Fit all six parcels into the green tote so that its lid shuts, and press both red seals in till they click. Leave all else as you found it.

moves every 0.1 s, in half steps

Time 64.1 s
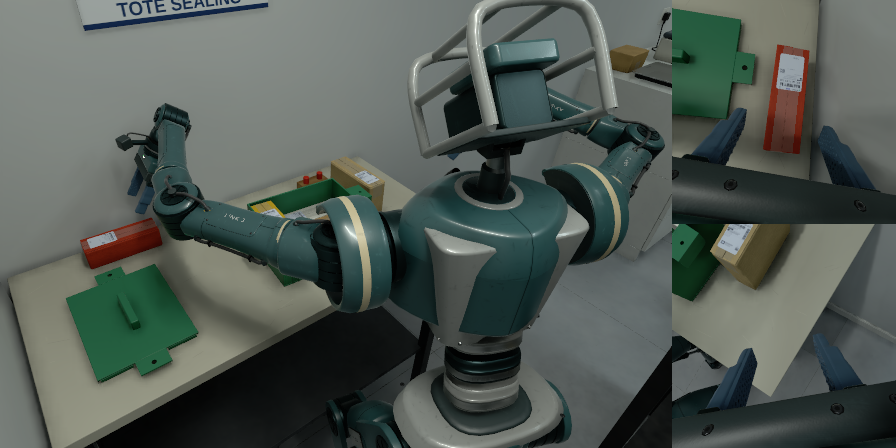C537 R578644525451587509519500598060e666615479 L383660477455584471446500584076e433624424

L480510499501486501500
L492504500501494501500
hold
hold
hold
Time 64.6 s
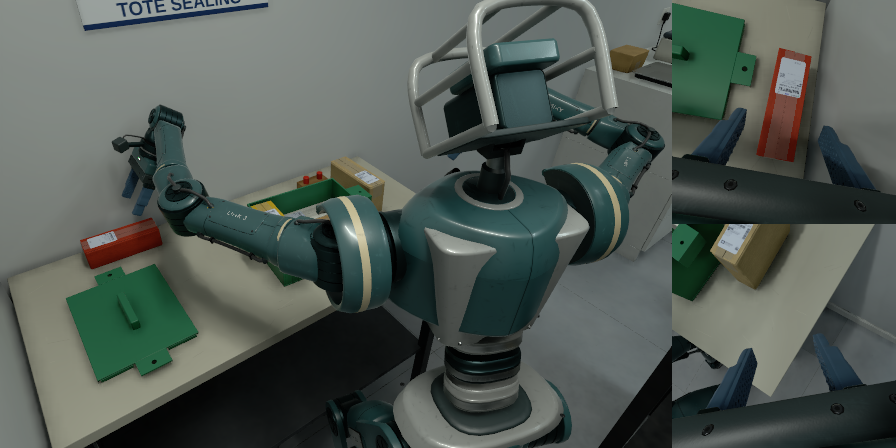C537 R578645525451587509519500598060e666615479 L381661477456584469442500582076e434624426

L496510498
L492522497
L483540493
L475554490
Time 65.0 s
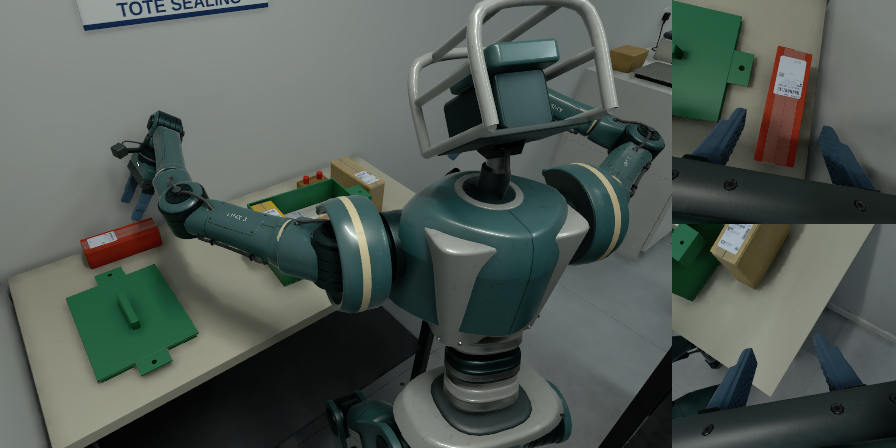C537 R579645525451587509519500598060e666615479 L379665476456584469442500582076e434625426

L472556487
L475552487500500500497
L480546486
L481538488500500500497
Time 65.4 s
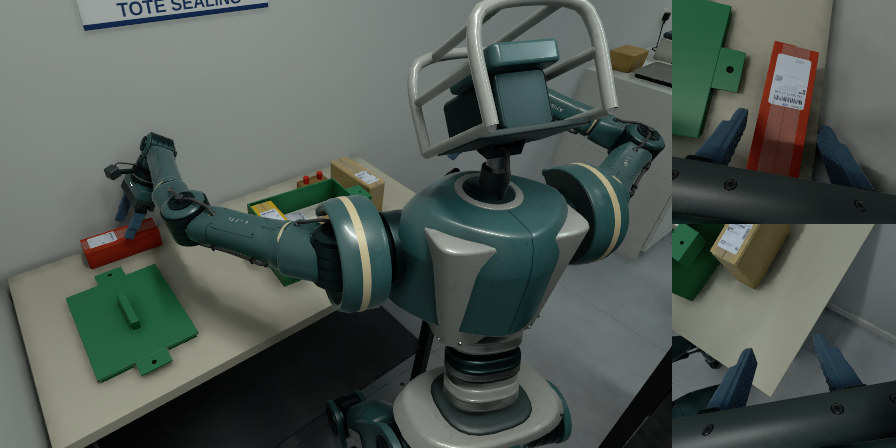C537 R578645525451587509519500598060e666615479 L374677473456584469442500582073e435630425

L486526491
L493514495500500500497
L497506497
hold
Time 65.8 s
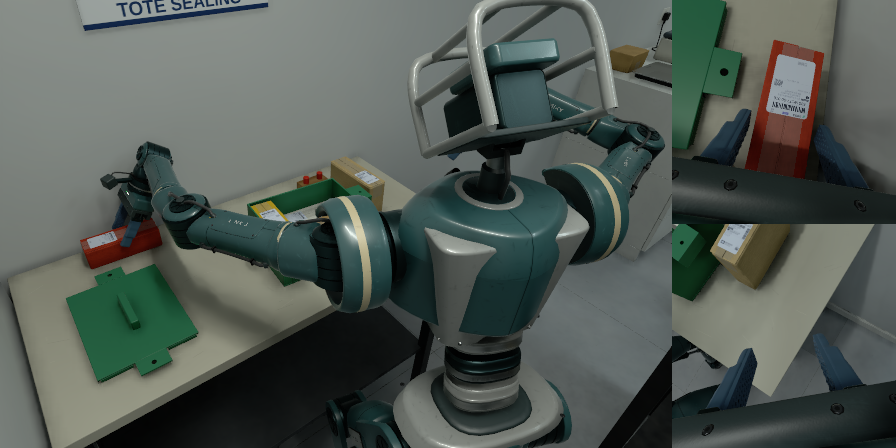C537 R578645525451587509519500598060e666615479 L372681472456584469442500581067e435631425

hold
L500500500500500500497
hold
L500500500500500500497
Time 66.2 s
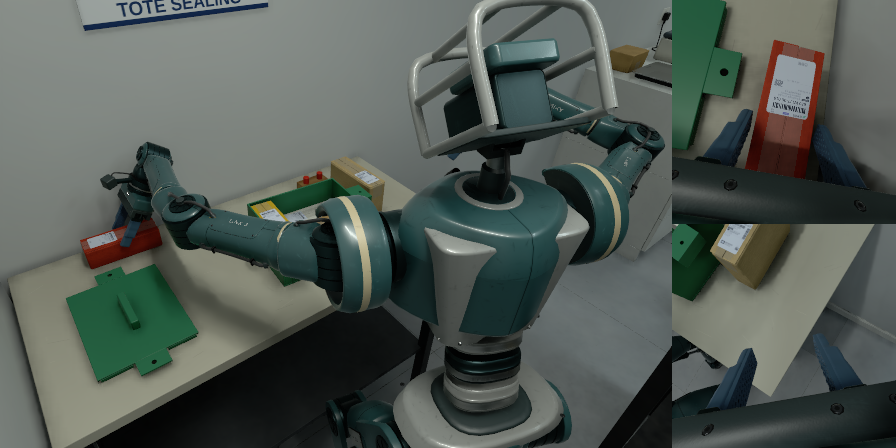C537 R578645525451587509519500598060e666615479 L372681472456584469442500581064e435631425

hold
L500500500500500500497
hold
L500500500500500500497
